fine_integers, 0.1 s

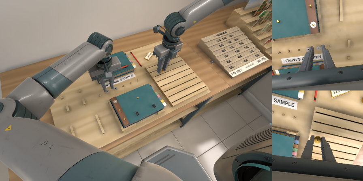R 561 -83 99, 0 0 -100, 8 -100 0, 23. L 590 207 80, -1 0 -100, 0 100 0, 26. Base. Camera 190 310 695, 45 -30 -84, -47 -88 6
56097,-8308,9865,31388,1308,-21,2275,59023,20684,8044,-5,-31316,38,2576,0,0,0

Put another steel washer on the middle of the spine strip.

56070,-8306,9896,31390,1307,-21,0,60617,20782,5123,-20,-31482,-3,3176,11,3,1
